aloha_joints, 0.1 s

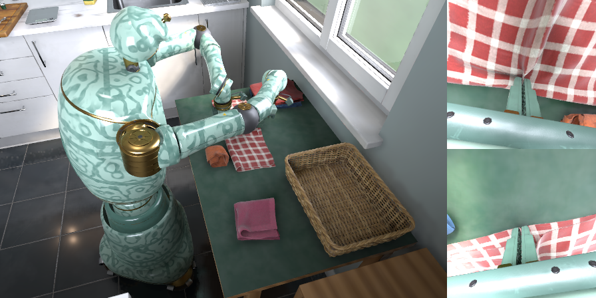R joints 100 -9 -96 43 -114 108 23, 570 50 19, -20 2 -98, -9 -100 0, 4. L joints 104 25 -102 120 108 -95 119, 427 63 19, 7 -1 -100, -9 -100 1, 2. Torso joints 196. Base. Camera 174 -795 840, 19 66 -72, 96 -29 -2
[1.821, 0.445, -1.780, 2.091, 1.877, -1.659, 2.082, 0.02, 1.743, -0.162, -1.681, 0.753, -1.994, 1.882, 0.399, 0.03, 0.196, 0.000, 0.000, 0.000]

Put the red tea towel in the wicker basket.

[1.896, 0.451, -1.756, 2.110, 1.970, -1.679, 2.087, 0.00, 1.809, -0.138, -1.669, 0.819, -1.982, 1.926, 0.419, 0.00, 0.196, 0.000, 0.000, 0.000]
